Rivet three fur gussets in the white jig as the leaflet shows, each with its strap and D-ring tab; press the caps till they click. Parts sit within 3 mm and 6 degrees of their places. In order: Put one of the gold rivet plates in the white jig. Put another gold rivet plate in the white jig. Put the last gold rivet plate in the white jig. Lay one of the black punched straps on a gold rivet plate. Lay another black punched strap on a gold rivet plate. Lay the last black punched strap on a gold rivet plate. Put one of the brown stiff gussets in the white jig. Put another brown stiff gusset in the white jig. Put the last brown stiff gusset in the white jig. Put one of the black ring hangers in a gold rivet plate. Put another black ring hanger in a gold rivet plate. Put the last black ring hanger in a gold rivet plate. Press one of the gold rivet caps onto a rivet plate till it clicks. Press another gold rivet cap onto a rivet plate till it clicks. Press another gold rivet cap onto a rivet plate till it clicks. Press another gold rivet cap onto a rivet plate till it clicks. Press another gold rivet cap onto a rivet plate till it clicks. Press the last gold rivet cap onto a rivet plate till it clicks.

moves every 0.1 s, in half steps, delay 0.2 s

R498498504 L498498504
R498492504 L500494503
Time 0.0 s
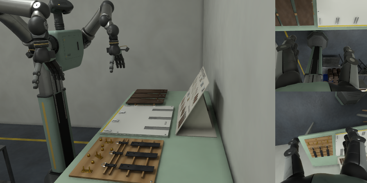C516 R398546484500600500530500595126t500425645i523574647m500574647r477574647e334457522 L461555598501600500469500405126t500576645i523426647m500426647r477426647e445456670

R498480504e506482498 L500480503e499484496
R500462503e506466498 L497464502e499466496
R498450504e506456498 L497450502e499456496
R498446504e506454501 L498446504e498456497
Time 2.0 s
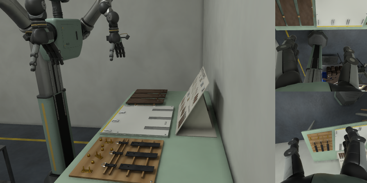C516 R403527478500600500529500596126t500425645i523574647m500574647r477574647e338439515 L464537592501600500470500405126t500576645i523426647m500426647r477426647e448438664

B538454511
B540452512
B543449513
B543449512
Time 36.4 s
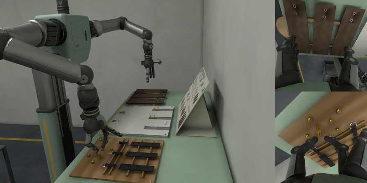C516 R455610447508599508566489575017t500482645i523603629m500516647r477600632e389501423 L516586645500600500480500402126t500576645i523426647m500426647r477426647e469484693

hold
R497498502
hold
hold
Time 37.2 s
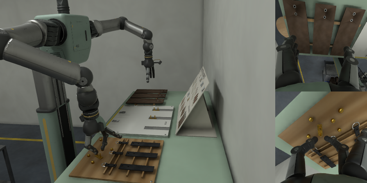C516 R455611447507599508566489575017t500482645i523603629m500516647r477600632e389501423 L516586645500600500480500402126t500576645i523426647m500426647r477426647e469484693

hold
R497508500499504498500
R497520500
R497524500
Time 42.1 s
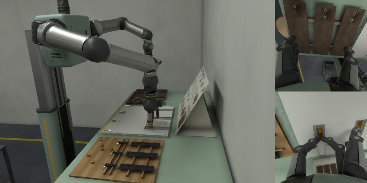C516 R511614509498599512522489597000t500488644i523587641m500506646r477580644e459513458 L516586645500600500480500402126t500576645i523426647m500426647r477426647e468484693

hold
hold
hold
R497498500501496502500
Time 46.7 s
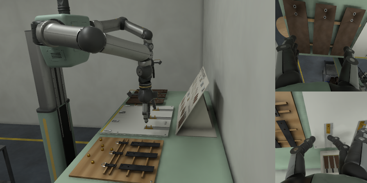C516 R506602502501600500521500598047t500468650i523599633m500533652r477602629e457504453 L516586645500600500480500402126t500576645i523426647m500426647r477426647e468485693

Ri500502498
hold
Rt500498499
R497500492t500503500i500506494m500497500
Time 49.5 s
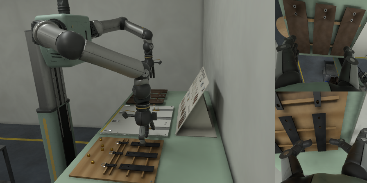C516 R502615466501600500520500598043t500467630i523601630m500528631r477602630e442507440 L516586645500600500480500402126t500576645i523426647m500426647r477426647e468484693

Rt500501499i500504496m500503501
hold
R497500500t500501500i500504497
R497508500i500502498
R497518500502502499500i500503497r500502498
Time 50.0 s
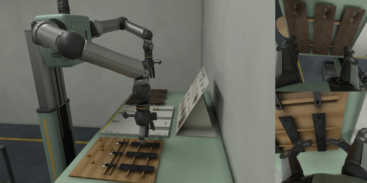C516 R502615466501600500520500598042t500468629i523599632m500528631r477601631e442507440 L516586645500600500480500402126t500576645i523426647m500426647r477426647e468484693

R496522501i500501499
R497518500
R497510500500500500500
R497504500r500503497
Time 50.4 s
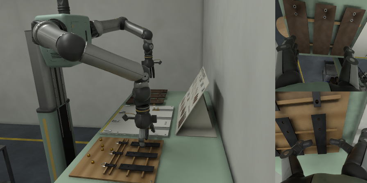C516 R502619466501600501521499598042t500469629i523602629m500529631r477601631e442509440 L516586645500600500480500402126t500576645i523426647m500426647r477426647e468484693

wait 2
Rt500502500m500499500r500502498
Rt500506500m500495500
hold
Rm500495500
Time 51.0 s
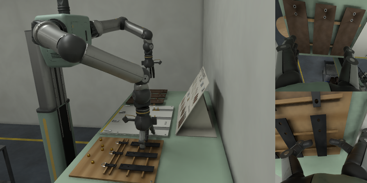C516 R502620466501600501521499598041t500470629i523602629m500528631r477600631e442510441 L516586645500600500480500402126t500576645i523426647m500426647r477426647e468484693

Rt500503500m500495500
Rm500495500
Rt500503500m500495500
Rt500503500m500495500
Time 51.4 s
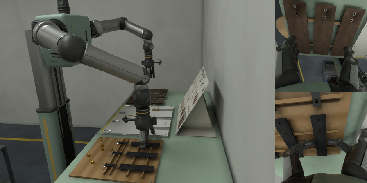C516 R502620466501600501521499598030t500475629i523602629m500522631r477600631e442510441 L516586645500600500480500402126t500576645i523426647m500426647r477426647e468484693

Rt500499499m500499499
Rt500501498i500498501m500496498r500501499
R497498500t500502498i500494505m500495497r500499501
R498488501t500504498i500494505m500494498r500497502
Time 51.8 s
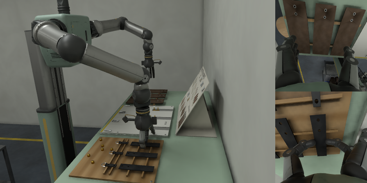C516 R502620466501600501521499598026t500475629i523602629m500519630r477600631e442510441 L516586645500600500480500402126t500576645i523426647m500426647r477426647e468484693

R498474501t500505499i500494505m500493498r500496503
R499464506t500506498i500494505m500492497r500495504
R502460513i500493505m500491496r500493505
R507466527t500507497i500493504
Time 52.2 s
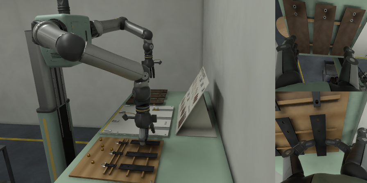C516 R502616466501600501521499598026t500476629i523595636m500519631r477596635e442508440 L516586645500600500480500402126t500576645i523426647m500426647r477426647e468484693

R511480542501500502500i500493504r500495504
R517490564503500500500i500493504r500494504
R523494582504500499500i500493504e544504537
R526498593504500499500i500493504r500498501e550506545
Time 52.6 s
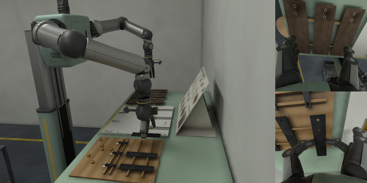C516 R504611473501600501521499598025t500476629i523587640m500519631r477590639e444506441 L516586645500600500480500402126t500576645i523426647m500426647r477426647e468484693

R529498600e554510554
R527500604504500499500i500496502r500499500e551514557
R527498602r500498501e548512559
R527498602504500499500r500497502e547514565
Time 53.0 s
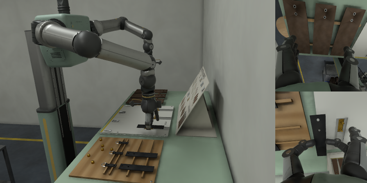C516 R510611494501600504521496598025t500476629i523580644m500519631r477586642e454508450 L516586645500600500480500402126t500576645i523426647m500426647r477426647e468484693

R527498602503500498500r500496502e545512569
R528498603505500496500e542514571
R529498600r500499500e541512577
R527498602504500499500r500499500e541508584
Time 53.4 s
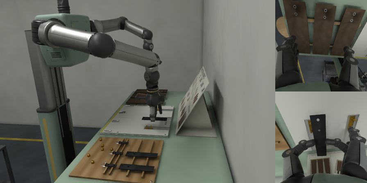C516 R516611517502600507521493597025t500476629i523578645m500519631r477582644e464510464 L516586645500600500480500402126t500576645i523426647m500426647r477426647e468484693

R527498602504500499500r500498501
R527498602506500498500
R526498600r500497501
R529498600503500498500
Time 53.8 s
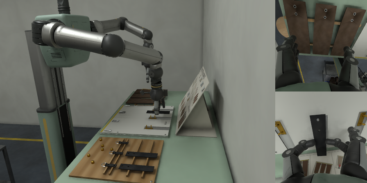C516 R522611540502599510522490597025t500476629i523578645m500519631r477580644e472512481 L516586646500600500480500402126t500576645i523426647m500426647r477426647e468485693

R529498600505500496500
R526502593
R522508581503500498500
R512518553
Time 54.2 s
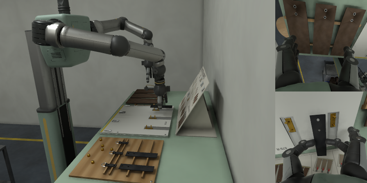C516 R529611564503599513522487597025t500476629i523578645m500519631r477577645e476515507 L516586646500600500480500402126t500576645i523426647m500426647r477426647e468484693

R503522518
R499516498
hold
hold
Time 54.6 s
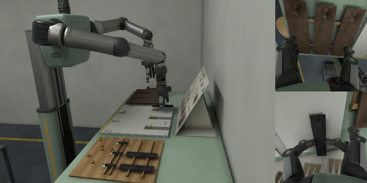C516 R531615571503599514522486597025t500476629i523578645m500519631r477577645e475517517 L516586646500600500480500402126t500576645i523426647m500426647r477426647e469484693

hold
hold
hold
R496500498
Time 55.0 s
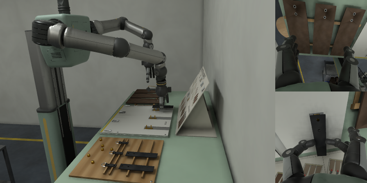C516 R531616571504599514522486597025t500476629i523578645m500519631r477577645e475517517 L516586645500600500480500402126t500576645i523426647m500426647r477426647e468484693

R495502496502502499500
R495502496
R496504498
R497508500
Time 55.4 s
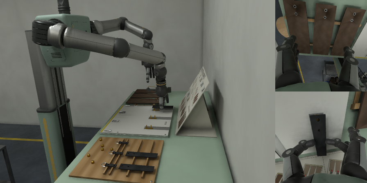C516 R531616571504599514522485596025t500476629i523578645m500519631r477577645e475518517 L516586646500600500480500402126t500576645i523426647m500426647r477426647e468484693

R496510498
R496512498
R496512498
hold
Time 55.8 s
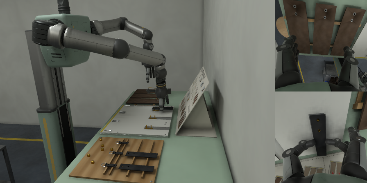C516 R531619571504599514522485596025t500476629i523578645m500519631r477577645e475519517 L516586646500600500480500402126t500576645i523426647m500426647r477426647e468484693

R496500498
hold
hold
Rt500503499m500495498
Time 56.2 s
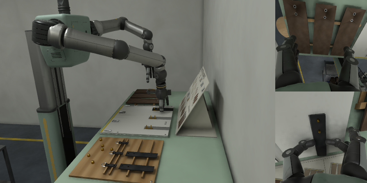C516 R531620571504599515522485596025t500476629i523578645m500519631r477577645e474520518 L516586645500600500480500402126t500576645i523426647m500426647r477426647e468484693

Rt500501500m500499500
Rt500499500m500501500
hold
Rt500498500m500502500
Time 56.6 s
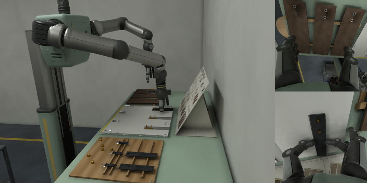C516 R531620571504599515522485596026t500476630i523578645m500519631r477577645e474520518 L516586646500600500480500402126t500576645i523426647m500426647r477426647e468484693

Rt500496500i500510495m500505500r500510495
Rt500494500i500514492m500508500r500517491
Rt500494500i500517489m500508500r500516490
Rt500497500i500515489r500513491
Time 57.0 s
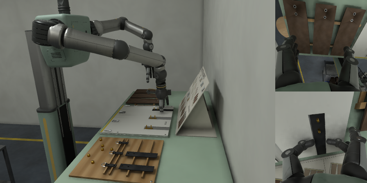C516 R531620571504599515522485596031t500473629i523583643m500522631r477582643e474520518 L516586646500600500480500402126t500576645i523426647m500426647r477426647e468484693

Ri500511492r500510492
Ri500507495
Rr500504496
hold
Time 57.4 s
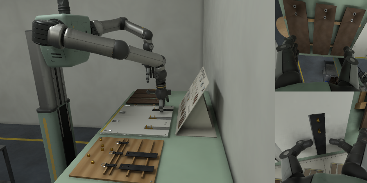C516 R531620571504599514522485596042t500469629i523602630m500529631r477600631e474520518 L516586646500600500480500402126t500576645i523426647m500426647r477426647e468484693

Ri500501499
Ri500502498r500501499
R496496498r500501500
hold
R496496498
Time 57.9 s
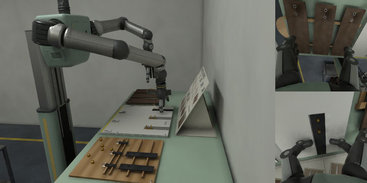C516 R531620571504599514522485596042t500469629i523601631m500529631r477602629e474520518 L516586646500600500480500402126t500576645i523426647m500426647r477426647e468484693

Ri500503497
hold
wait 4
R495496496
hold
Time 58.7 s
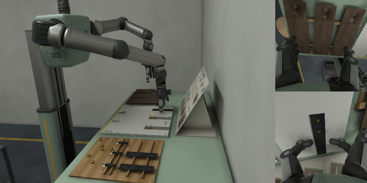C516 R531620571504599514522485596042t500469629i523601631m500529631r477603629e474520518 L516586646500600500480500402126t500576645i523426647m500426647r477426647e468484693

R496498498
hold
R496496498
R496484498
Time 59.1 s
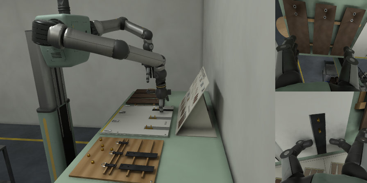C516 R531619571504599514522485596042t500469629i523601631m500529631r477603629e475520517 L516586645500600500480500402126t500576645i523426647m500426647r477426647e468484693

R496472495
R490462480
R485458459e509474444
R478470432498500501500e503476426
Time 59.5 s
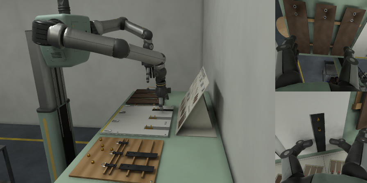C516 R531616571504599514522485596042t500469629i523601631m500529631r477603629e475518516 L516586646500600500480500402126t500576645i523426647m500426647r477426647e468484693

R471488412496500501500
R465498402496500501500
R466498399497498502500
R466498399497498502500
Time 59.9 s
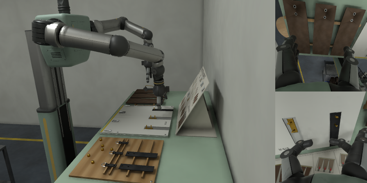C516 R526611555505599512522487597042t500469629i523601631m500529631r477603629e476514499 L516586645500600500480500402126t500576645i523426647m500426647r477426647e469484693

R466498399497500502500
R466498399497500502500e471488422
R466498399497500502500e470484428
R467498398
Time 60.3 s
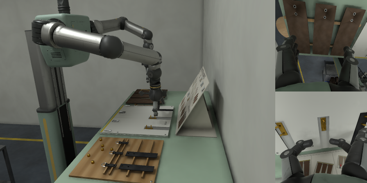C516 R520611533504599510522490597042t500469629i523601631m500529631r477603629e470513478 L516586645500600500480500402126t500576645i523426647m500426647r477426647e468484693

R466500396496500501500
R467500400
R466498396497500502500
R467498400497498502500
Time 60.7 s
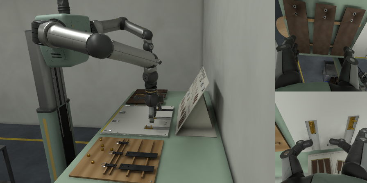C516 R512611508503600507522492597042t500469629i523601631m500529631r477603629e459510458 L516586645500600500480500402126t500576645i523426647m500426647r477426647e468484693

R467498400496498501500
R467498398496500501500e453486453
R467498398e457480457
R466500399497500502500e454486461
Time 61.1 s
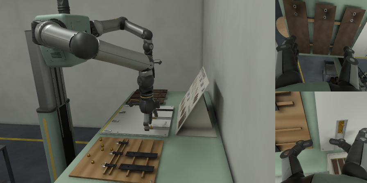C516 R507611488502600505521495598042t500469629i523601631m500529631r477603629e451508448 L516586645500600500480500402126t500576645i523426647m500426647r477426647e468484693

R466500399496500501500e451492464
R467498400496500501500e455492469
R467498400e457490472
R470504408497500500500
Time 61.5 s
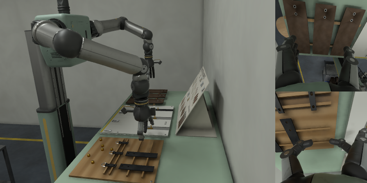C516 R500611466502600502521498598042t500469629i523601631m500529631r477603629e440505438 L516586645500600500480500402126t500576645i523426647m500426647r477426647e468484693

R474510420496500501500
R483518450
R491522481
R497514500
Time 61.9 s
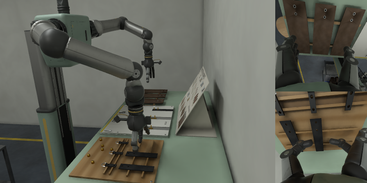C516 R495612447501600500521500598042t500469629i523601631m500529631r477603629e431504433 L516586645500600500480500402126t500576645i523426647m500426647r477426647e468484693

hold
R498498501
hold
hold
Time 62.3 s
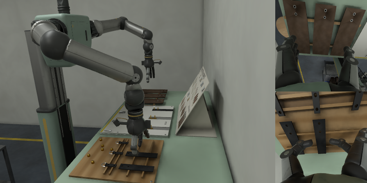C516 R495615447501600500521500598042t500469629i523601631m500529631r477603629e431505433 L516586645500600500480500402126t500576645i523426647m500426647r477426647e469484693

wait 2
R501500502
hold
R498498501
hold
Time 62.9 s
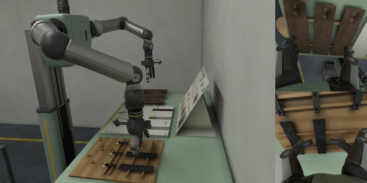C516 R495615447501600500521500598042t500469629i523601631m500529631r477603629e432505433 L516586645500600500480500402126t500576645i523426647m500426647r477426647e468484693

hold
R497508500502498499500
R498518497
R496522498
R498518501
R498510501
